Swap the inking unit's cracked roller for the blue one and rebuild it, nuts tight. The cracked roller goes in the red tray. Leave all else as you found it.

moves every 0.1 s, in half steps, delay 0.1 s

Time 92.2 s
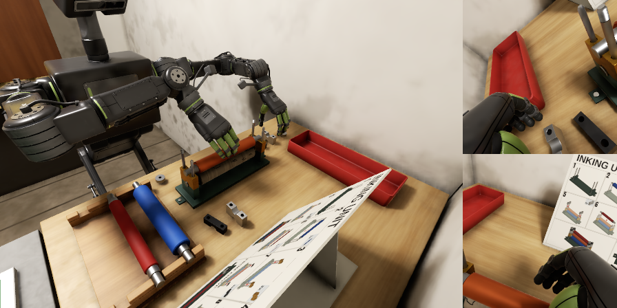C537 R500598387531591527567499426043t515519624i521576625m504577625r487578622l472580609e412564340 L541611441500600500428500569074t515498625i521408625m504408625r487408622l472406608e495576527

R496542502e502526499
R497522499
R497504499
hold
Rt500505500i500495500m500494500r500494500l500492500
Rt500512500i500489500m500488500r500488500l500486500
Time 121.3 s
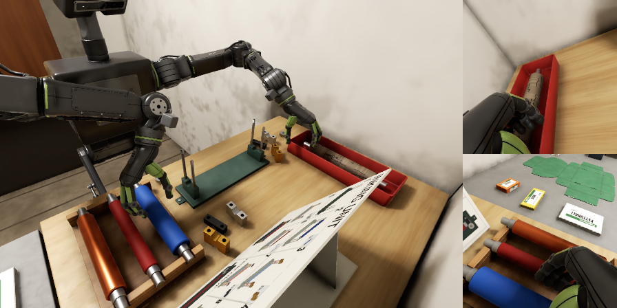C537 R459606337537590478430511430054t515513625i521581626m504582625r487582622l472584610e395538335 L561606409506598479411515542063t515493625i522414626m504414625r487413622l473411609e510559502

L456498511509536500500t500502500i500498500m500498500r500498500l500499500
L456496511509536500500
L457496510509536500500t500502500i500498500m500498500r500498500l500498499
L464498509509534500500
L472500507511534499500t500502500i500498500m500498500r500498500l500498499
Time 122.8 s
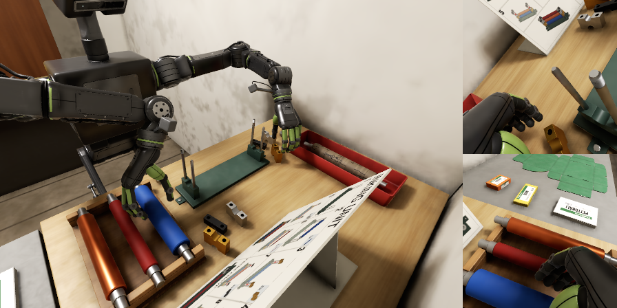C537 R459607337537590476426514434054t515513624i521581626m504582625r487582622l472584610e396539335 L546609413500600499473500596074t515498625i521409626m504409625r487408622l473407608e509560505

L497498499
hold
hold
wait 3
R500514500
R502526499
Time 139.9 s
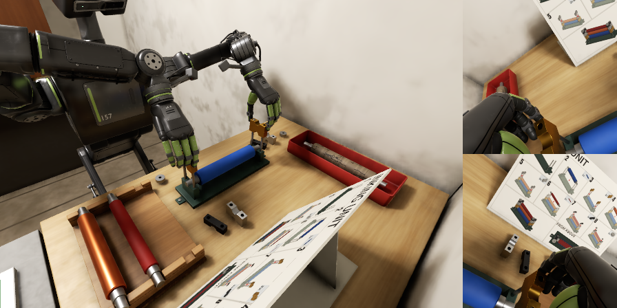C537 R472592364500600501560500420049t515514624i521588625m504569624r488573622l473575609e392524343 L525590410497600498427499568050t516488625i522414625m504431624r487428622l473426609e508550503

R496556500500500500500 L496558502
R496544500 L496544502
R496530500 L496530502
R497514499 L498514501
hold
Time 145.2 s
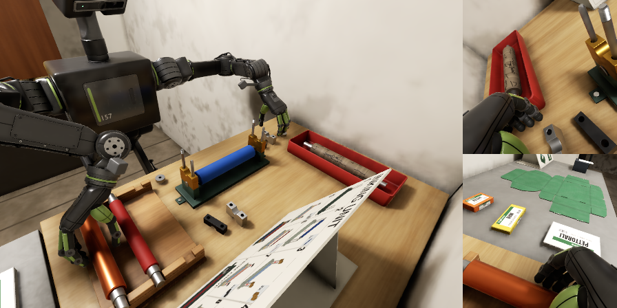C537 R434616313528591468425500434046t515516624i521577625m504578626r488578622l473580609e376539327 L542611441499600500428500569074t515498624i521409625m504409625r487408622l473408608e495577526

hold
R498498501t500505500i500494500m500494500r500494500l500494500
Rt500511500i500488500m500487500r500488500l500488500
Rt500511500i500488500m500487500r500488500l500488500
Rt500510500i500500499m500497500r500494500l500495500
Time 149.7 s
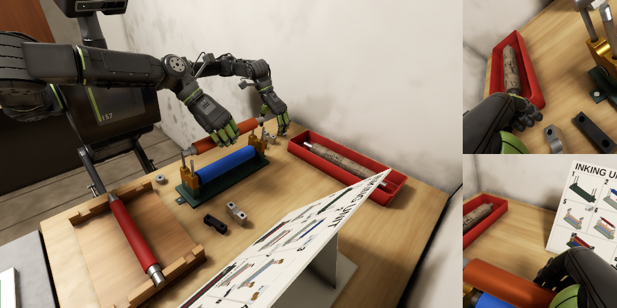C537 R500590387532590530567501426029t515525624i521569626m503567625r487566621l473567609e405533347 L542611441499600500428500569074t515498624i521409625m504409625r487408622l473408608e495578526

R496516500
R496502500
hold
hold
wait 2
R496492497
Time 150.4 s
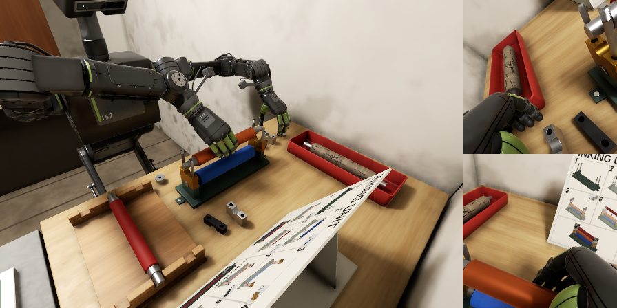C537 R500597387533589531567501426029t514524624i521569626m503567625r487566621l472568609e407535346 L542611441499600500428500569074t515498624i521409625m504409625r487408622l473408608e495578526

hold
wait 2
R497500499496500500500
R499508498492498502500t502529490
R497514499
R497514499
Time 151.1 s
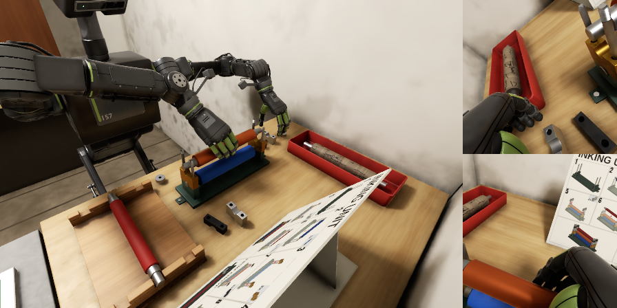C537 R500599387532591528568499426029t514524624i521569626m503567625r487566621l472568609e408536347 L542611441499600500428500569074t515498624i521409625m504409625r487408622l473408608e495578526

R496516500
R496514500
R496514500
R497510499
R497504499
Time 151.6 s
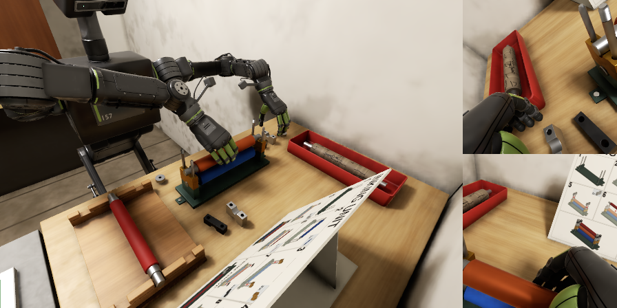C537 R500604387532591528568499426029t514524624i521569626m503567625r487566621l472568609e409538347 L542611441499600500428500569074t515498624i521409625m504409625r487408622l473408608e495578526

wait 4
R496500500
hold
hold
L497494499
R497504499t501520494i499488497m501495499r501498500l500499500 L497492499
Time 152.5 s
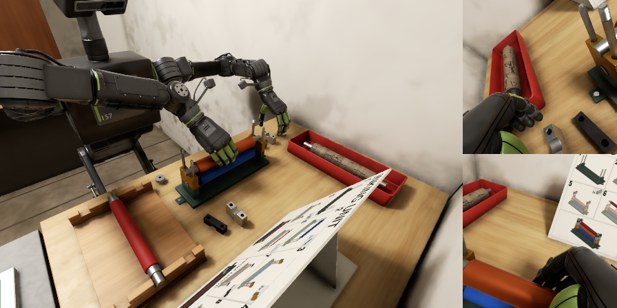C537 R500604387532591528568499426028t514525624i521569626m504567625r487566621l473568609e409539346 L542611441499600500428500569074t515498624i521409625m504409625r487408622l473408608e495578526

Rt500507498i500496499m500498499r500499500 L497490499
Rt500499500i500501500m500501500r500501500l500501500 L497490499
Rt500497500i500503500m500503500r500504500l500504500 L499490498
Rt500498500i500501500m500502500r500503500l500503500 L499490498
Rt500497500i500503500m500504500r500504500l500504500 L498488501
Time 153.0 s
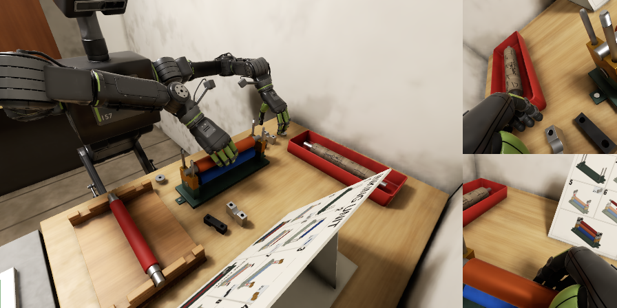C537 R500605387532591528568499426033t515522624i521571626m504569625r488568622l473570609e409539346 L542610441499600500428500569074t515498624i521409625m504409625r487408622l473408608e495577526

R498494501t500496500i500504500m500505500r500506500l500506500 L498486501
R498482501498500501500t500497500i500503500 L497486499
R499466498497502504500t500497500i500503500m500504500r500506500l500506500 L497488499
R501444493497502506500 L497490499
R502432483493502508500t500496501i500504500m500505500r500505500l500505500
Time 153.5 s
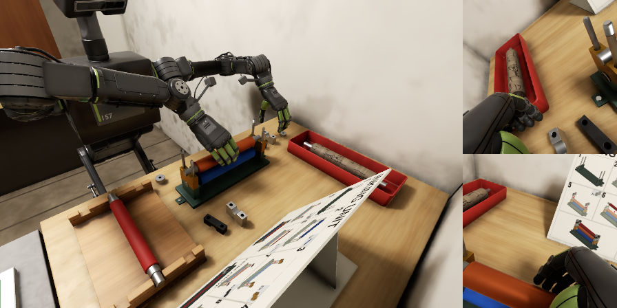C537 R500602387531591527567499426042t515518624i521575626m504575626r487575622l473577609e409537347 L542607441499600500428500569074t515498624i521409625m504409625r487408622l473408608e496577525

R505450459491502512500 L497500499
R509478438489502513500t500495500i500505500m500505500r500505500l500504500 L498506501
R512508418489504513500l500503500 L498508501
R513526408489504513500t501496500i500505500m500504500r500504500l500504500 L497508499
R514534405489504513500t501496500m500503500r500503500l500503500 L497508499
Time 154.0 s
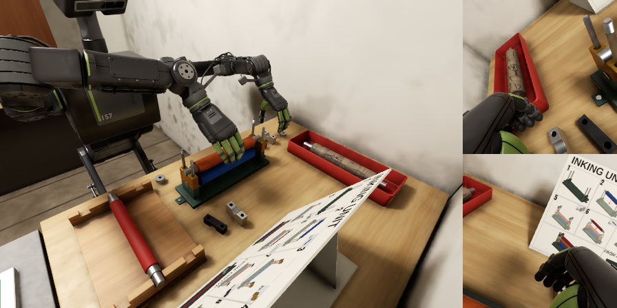C537 R502594374521596518565500424054t514512624i521581626m504581626r487582622l473584609e407534348 L542608441499600500428500569074t515498624i521409625m504409625r487408622l473408608e495577526

R512534406487504514500t500495500i500505500m500505500r500505500l500504500 L497506499
R512534411487504514500t500496500l500501500 L497504499
R512534418489502513500t500495500i500505500m500505500r500505500l500502500 L497504499
R508536441489502513500r500504500l500503499 L498504501
R504540461489504513500t500496500i500504500m500504500r500504500l500505498e525538509 L498502501
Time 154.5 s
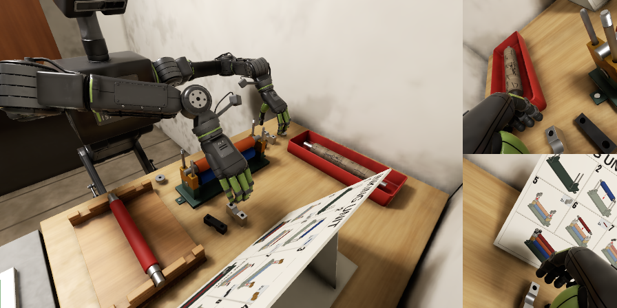C537 R506603349508599508563501422067t515506625i521588626m504588626r487588622l473588609e411543346 L542610441499600500428500569074t515498624i521409625m504409625r487408622l473408608e495577526

R501540481490504510500t500497500e523544505 L496502502
R501536493490502508500e521542505
R499520498e511524503
R498506501
hold
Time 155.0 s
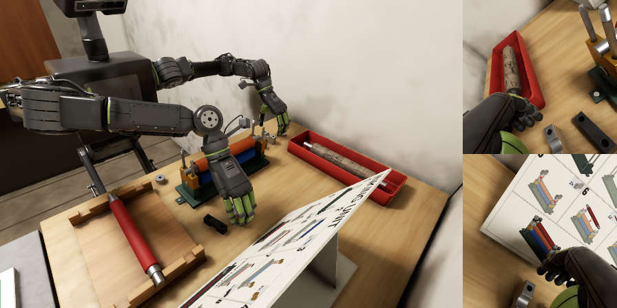C537 R507613343499600500562500421074t515502625i521591626m504591626r487592622l474590609e416552347 L542611441499600500428500569074t515498624i521409625m504409625r487408622l473408608e495578526

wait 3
R496498502
hold
hold
L497498499
hold
R498500501500502500500 L497500499
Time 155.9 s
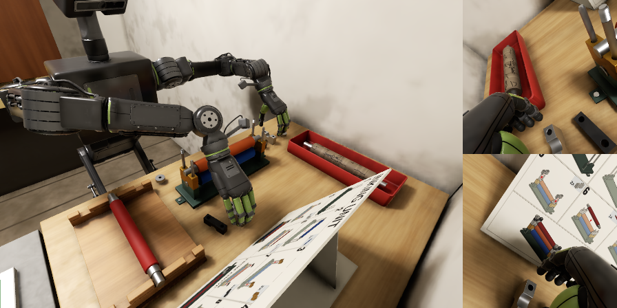C537 R507613344500600500562500421074t515502625i521591626m504591626r487592622l474590609e416552347 L542611441499600500428500569074t515498624i521409625m504409625r487408622l473408608e495578526

R496512502e506520499 L497510499
R495524503500502500500e503532494 L496522500
R493528499e502532492 L496528500
R496524500e504528495 L496526500
R496514500 L498514501
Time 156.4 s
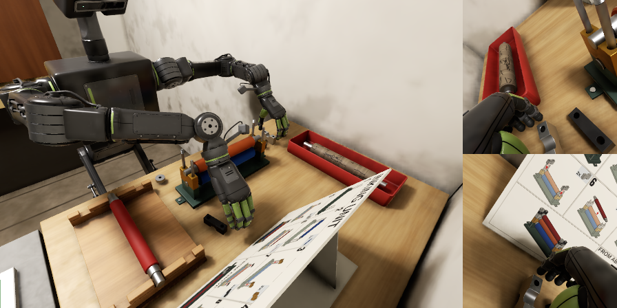C537 R506618344500600500560500420074t515502625i521591626m504591626r487592622l474590609e416557346 L541616441499600500428499569074t515498624i521409625m504409625r487408622l473408608e494578527

hold
hold
Rt500505500i500496500m500494500r500494500l499496500 Lt500494500i500506500m500506500r500505500l500506501
Rt500511500i500490500m500488500r500488500l499489500 Lt500488500i500512500m500512500r500511500l500512501
Rt500511500i500490500m500488500r500488500 Lt500488500i500511500m500512500r500511500l500511500
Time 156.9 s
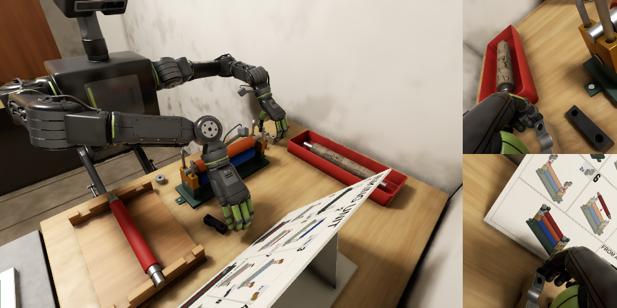C537 R506620344500600500560500420069t515505625i521589626m504588626r487588622l473586610e416559345 L541618441499600500428500569067t515495624i521412626m504412625r487411622l473413610e494579527

Rt500511500i500490500m500489500r500489500l499494498 Lt500495500i500498500m500511500r500512500l499507499
Rt500498500i500503500m500494500r500495500 Lt501495500i499502500m500498500r500503500l499498499
Rt501502500i500499500m500500499l500501500 Lt501488499i499508499m500497499
Rt501510499i499495499m500501499r500501500 Lt501484498i499513499m500498499
Rt501518498i499490499m500499499
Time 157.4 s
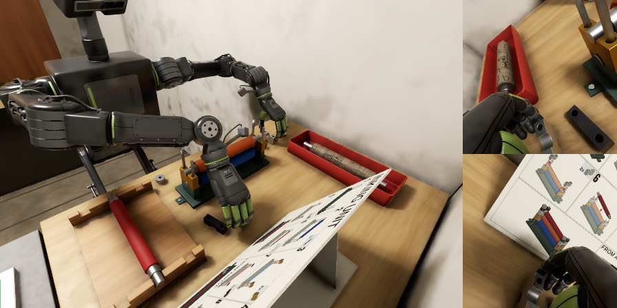C537 R506620344500600500560500420056t515510625i521585626m504577625r487576622l473579609e416559345 L542618441499600500428500569056t515488624i521414625m504420625r487421622l472418609e494579527

Rt501518498i499489499m501497499 Lt501482498i500516499m501505500r500503500l500504500
Rt501518498i500485499m501495500r500497500l500497500 Li500517499
Ri500484499m500495500r500496500l500496500 Lr500503500
Ri500483499 Lt502483498m500501500
Rt502517498
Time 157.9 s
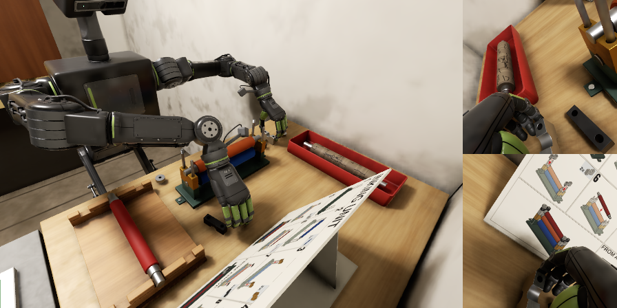C537 R506620344500600500560500420050t514513624i522586625m504571624r487574622l473576609e416559345 L542618441499600500428500569053t514487624i522414625m505425625r487424622l472422609e494579527

R497494499 L497494499
R497470499e503500501 L497474499
R498442501e499502498 L497448499
R496416500e500490500 L496422497
R494398501e499468507 L493406492
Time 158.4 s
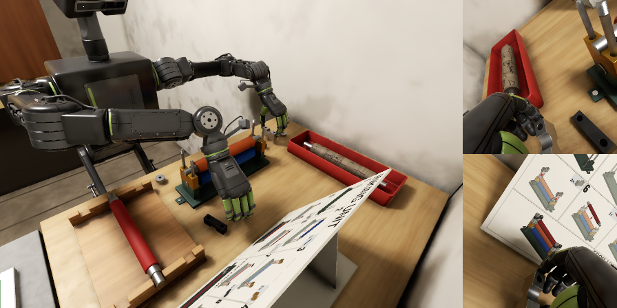C537 R506609344500600500560500420050t514513624i522586625m504570624r487573622l473575609e415558345 L541609441499600500428500569053t514487624i522414625m504425625r487424622l472422609e495577526

R482390510 L486400478
R466398521 L478406464
R444414531t503518498i498484499 L470418446500498500500
R426432541 L462432432t504483498
R414446547e452452479 L457442423
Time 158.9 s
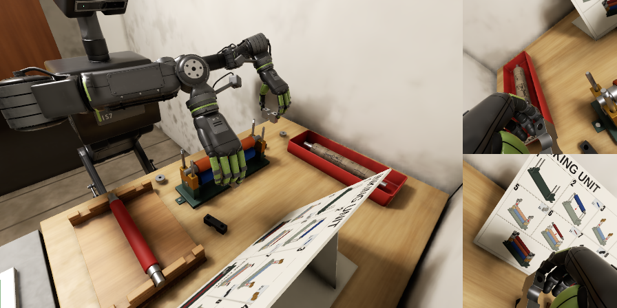C537 R496585350500600499560499420050t514513624i521587625m504570624r487573622l473575609e408545342 L536586429499600500427500569053t515487624i522414625m504425625r487424622l472422609e503563516

R409456550e451456481 L457446423
R410462552501498502500e456462486 L458450425
R417470548 L462458432498498501500
R440490536 L473480451
R465508519 L484504475e501482481
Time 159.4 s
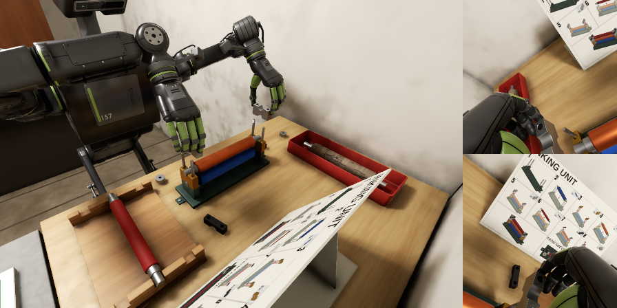C537 R476577361500600499561499421050t515513625i521587625m504570624r487573622l473575609e397536338 L526575412499600500427499568053t516488624i522414625m504425625r487424622l472422609e508550503

R484512509 L494508489500500500500
R495504503
Lt501482498
hold
hold
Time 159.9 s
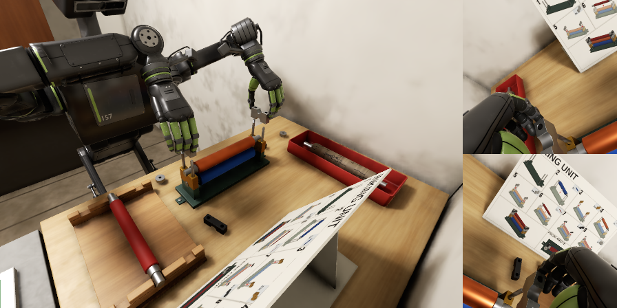C537 R473579363499600500561500421050t515513625i521587625m504570624r487573622l473575609e396536337 L526577409499600500427499568053t516488624i522414625m504425625r487424622l472422609e508547500

hold
R494502501501500497500 L496500502
R492506502504500495500 L496504502
R494508501 L496506502
R496508500 L496508500
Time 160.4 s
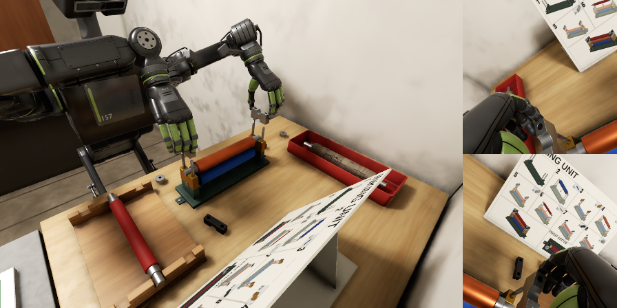C537 R472580363501600502561500421050t515513625i521587625m504570624r487573622l473575609e395538336 L525578410499600500427499568053t515487624i522414625m504425625r487424622l472422609e508548501

R498508501 L496508500
R498508501 L498508501
hold
hold
L496496500
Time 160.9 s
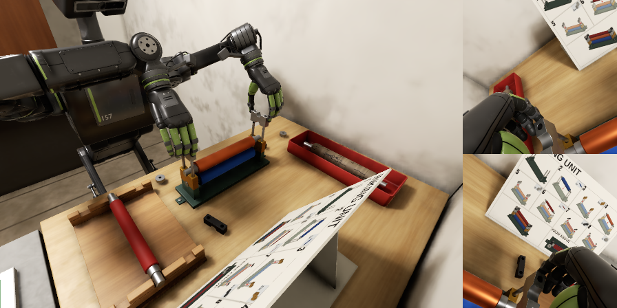C537 R472582364501600502561501421050t515513625i521587625m504570624r487573622l473575609e395538335 L525580410499600500427499568053t515487624i522414625m504425625r487424622l472422609e508549501

hold
R497498499499502498500 L496498500
R497504499 L495502498501498497500
R497512499 L495510498502498495500
R497524499 L495522498
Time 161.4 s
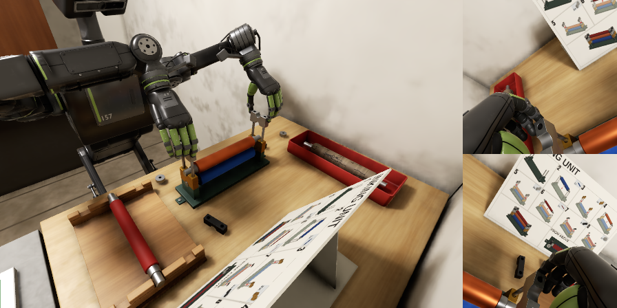C537 R473584363502600501560500420050t515513625i521587625m504570624r487573622l473575609e395539335 L525581410500600500426500567053t515487624i522414625m504425625r487424622l472422609e508549501

R497534499 L496534500501500497500
R497544499 L498542501
R496548497t501517498i500483499 L498546501
R496540497 L498538501
R496528497 L496528500
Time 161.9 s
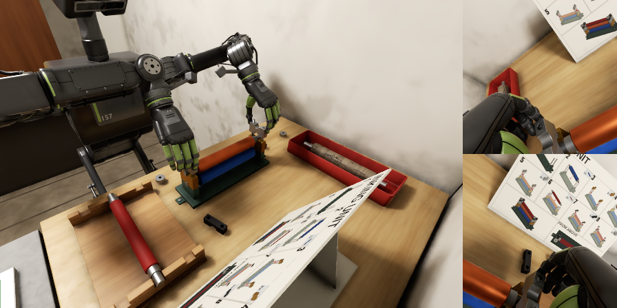C537 R473595363502600501560500420050t515513625i522586625m504570624r487573622l473575609e396544333 L525592410502600501426501567053t515487624i522414625m504425625r487424622l472422609e509553502

R497514499 L496514500
hold
hold
Rt500514498i499488499 Lt502487499i499513499
Rt500505500i500496500 Lt501496500i500504500
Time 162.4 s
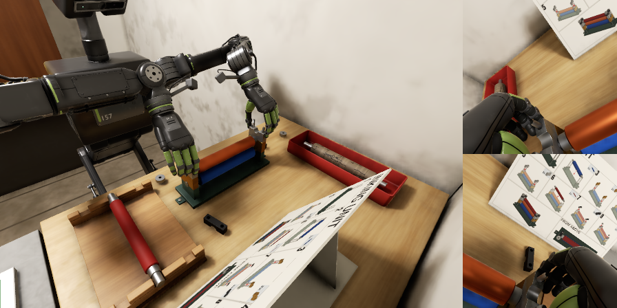C537 R473597363502600501560500420050t515513625i522586625m504570624r487573622l473575609e396545333 L525594410502600501426501567053t515487624i522414625m504425625r487424622l472422609e509554502

Rt500499500i500501500m500501500r500501500l500501500 Lt500501500i500499500m500499500r500499500l500499500
Rt500497500i500503500m500504500r500504500l500504500 Lt500503500i500497500m500496500r500496500l500496500
Rt500495500i500505500m500506500r500506500l500506500 Lt500503500i500497500
Lr500497500
Rt500498500i499500500m500506500r500506500l500506500 L498498501t500502500i500501500m500495500r500493500l501496500
Ri499495500m500508501r500507500l500506500 Li500504500
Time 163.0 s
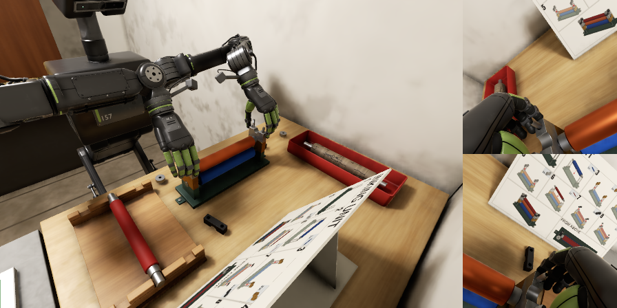C537 R472597363502600501560500420061t515507625i522592625m504576624r487579622l473581609e396545333 L525594410502600501426501567060t515491625i522410625m504421625r487420622l472418609e509554502

Rt500498500i500496500m500510501r500508500l500508500 Lt500503500i499502500m500493501r500493500l500493500
R496498500i500498500
R496496500t500499500m500504500 L497494499l500499500
R496480500 L497480499l500499500
R494462497499504498500l500499500 L498464505500498500500t500502500i500499500m500498500r500498500l500498499
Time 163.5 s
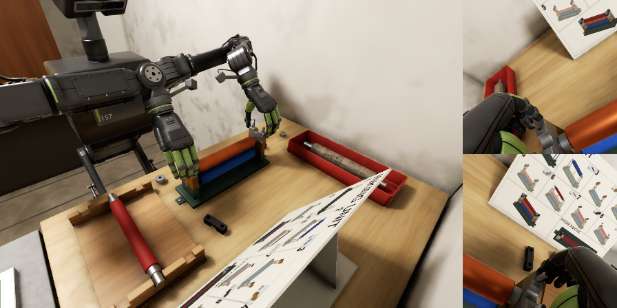C537 R472596363502600501560500420066t515506625i521588625m504587625r487588622l473590609e396545333 L525593410501600501426501567066t515494625i521412625m504413626r487412622l473411609e509553502

R483448489500514496500t500505500i500497500m500498500 L504458528500490500500
R469446481501522493500t501511500i500494500m500496500r500498500l500498500 L511466553498482501500t500503500i500497500m500496500r500497500l500498499e485510536
R461464476500528491500t501517499i500491500m500494500 L518492577498474501500e480532555
R458482473499534489500t500501500i500498500m500499500r500498500l499498500 L519522588498470501500t500503500i500498500r500498500l499495498
R458496470499534489500t499493500i500503500 L515556572501476502500
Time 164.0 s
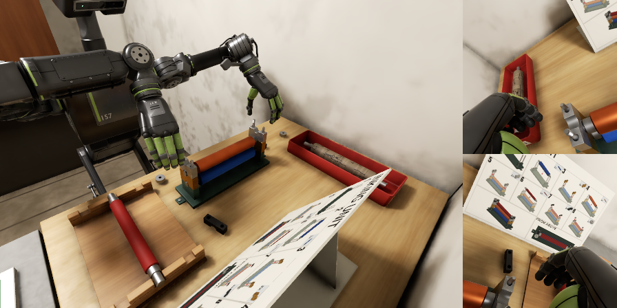C537 R466586359508600500545497411048t516519624i521580625m504582625r487586622l473588609e392540333 L528588422501600500417501555073t515497625i521409625m504409626r487409622l473411609e506556509

R459502468499534489500t499492500i500503500m500501500r500498500l500498500e472484495 L510578547501484502500
R458506466500534491500e470474500 L503588521
R458506461500534491500t500501500r500497500l500498500e469472501 L499588507
R460506456499534489500t501506500i500497500m500499500r500498500e468478500 L496572502
R462508448499534489500t500501500i499500500m501500500r500498500l500498500e466478501 L497548499
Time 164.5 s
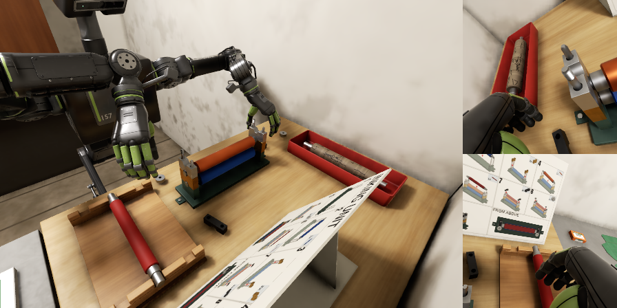C537 R455587348518598495511492401055t515513625i521583625m504583625r487583622l473584609e381534331 L530612431500600500412500547075t515498625i521409625m504409626r487408622l473410609e501569519

R465512437499534489500t500506500i500497500m500498500e468492495 L497522499
R468514431500534491500t500499500i500499500m500499500r500498500l500498500
R472520433500534491500t500504500i500497500m500499500 L497498499
R478524444497534490500t500499500m500497500r500498500l500498500
R484526459497534490500t500505500i500497500m500498500r500498500e504504498
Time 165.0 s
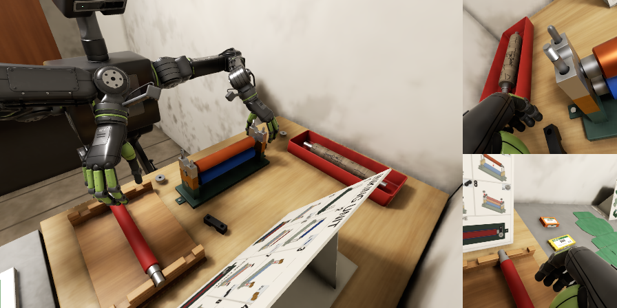C537 R448591332523596488482492402050t515516625i521580625m504582625r487581622l473582609e375535329 L530615431500600500412500547075t515498625i521409625m504409626r487408622l473410609e501570519

R489526472499534489500t500500499m500496500r500497500l500498500e513492507
R492526482499534489500t500505500i500497500m500499500r500498500e520496507
R493528488499534489500t500499500i500499500r500498500l500498500e525508504
R493530492499534489500t500504500i500497500m500499500e530504509
R495530496500534491500t500499500i500499500m500499500r500498500l500498500e532496512
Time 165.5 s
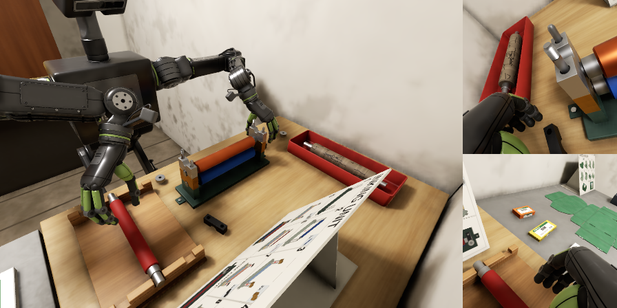C537 R447599326527594478451494413044t515519624i521577625m504579625r487578622l473579609e378536329 L530615431500600500412500547075t515498625i521409625m504409626r487408622l473410609e501570519

R498528501499534489500t500505500i500497500m500498500e534502511
R496530502499534489500t500499500i500499500m500496500r500498500l500498500
R496530502500530491500t500505499i500497499m500498499
R498526501501522493500t500498500i500501500m500498500
R497516499500512496500i500501500
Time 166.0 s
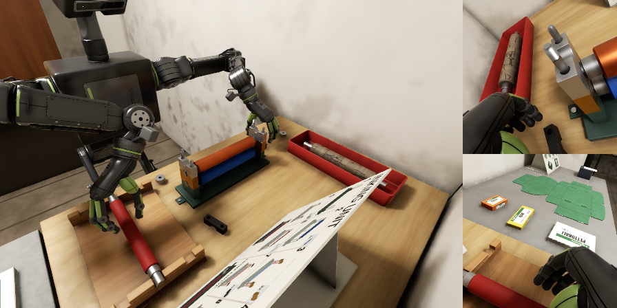C537 R446607325528591469428499431037t515522624i521573625m504575625r487575622l473577609e386538331 L530615431500600500412500547075t515498625i521409625m504409626r487408622l473410609e501570519

hold
R498498501
R498496501500500500500
R498500501
R501516502
R504530500
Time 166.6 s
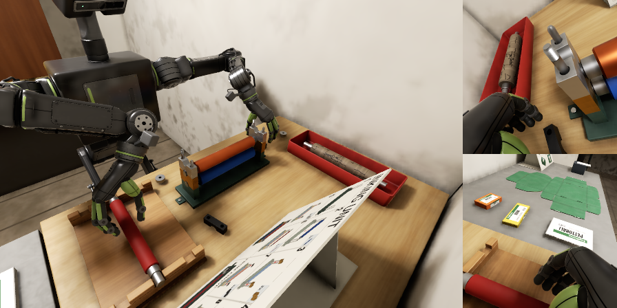C537 R446609325528591468425499434040t515520624i521574625m504574625r487575622l473577609e388540331 L530615431500600500412500547075t515498625i521409625m504409626r487408622l473410609e501570519

R502536499500502500500
R500534500
R498520501
hold
hold
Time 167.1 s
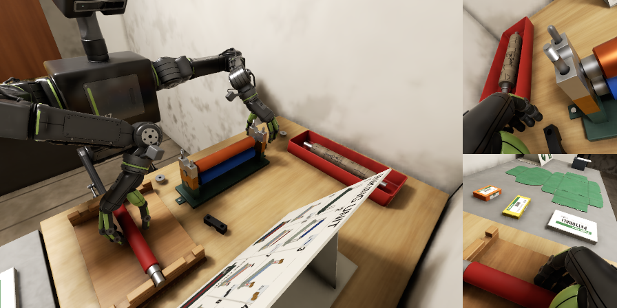C537 R447617325527591468425499434040t515520624i521574625m504574625r487575622l473577609e391544330 L530615431500600500412500547075t515498625i521409625m504409626r487408622l473410609e501570519

Rt500512500i500489500m500488500r500487500l499487500
Ri500488500
Rt500511500i500489500m500489500r500492499l500490500
R498500501t501505498i500499499m500501499r500499499l501500500
Rt502518494i500496498m500500498r500501500l501502500
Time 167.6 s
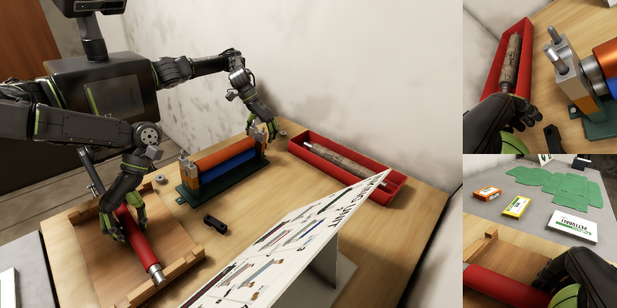C537 R447617325527591468425499434026t515525625i521566626m504565626r487565622l472565609e391544330 L530615431500600500412500547075t515498625i521409625m504409626r487408622l473410609e501570519

Rt503529489i499490496m500497497r500498499l500502500
R497498499t502526490i499487496m500494497r501496499l500499500
Rt502527490i499483495m500490497r501495498
Ri500482495
Rl500498500
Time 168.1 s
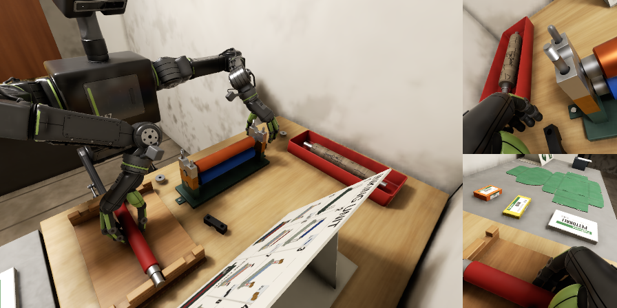C537 R447617325527591468425499434024t516529624i520568625m504567625r488566622l472567609e391544330 L530615431500600500412500547075t515498625i521409625m504409626r487408622l473410609e501570519

Ri500483495r500496499l500498500
R498486501
R498468501
R498444501500496500500t501527490l501497499
R496426500500488500500
R496418502499478498500
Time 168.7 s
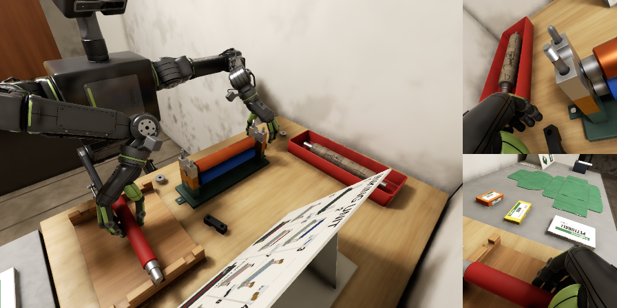C537 R447610325528591469426499432024t516529624i521567625m504567625r487565622l472565609e389541331 L530615431500600500412500547075t515498625i521409625m504409626r487408622l473410609e501570519

R496414502499470498500
R503420510500466500500
R512428518500464500500e466464509
R524440530500464500500e483468514
R535452542500466500500m501492497l500499500e499476514
